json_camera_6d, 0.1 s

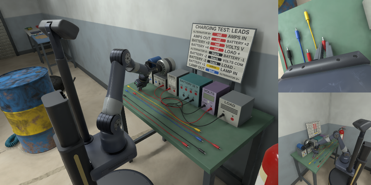R 4 -30 1517, -19 58 79, 82 -35 45, 11. Base. Camera 723, -10 -87 -48
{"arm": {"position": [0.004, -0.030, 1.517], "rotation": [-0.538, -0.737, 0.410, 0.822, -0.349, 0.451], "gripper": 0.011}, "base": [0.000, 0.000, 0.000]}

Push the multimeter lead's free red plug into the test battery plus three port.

{"arm": {"position": [0.005, -0.032, 1.516], "rotation": [-0.538, -0.736, 0.411, 0.822, -0.351, 0.448], "gripper": 0.000}, "base": [0.000, 0.000, 0.000]}
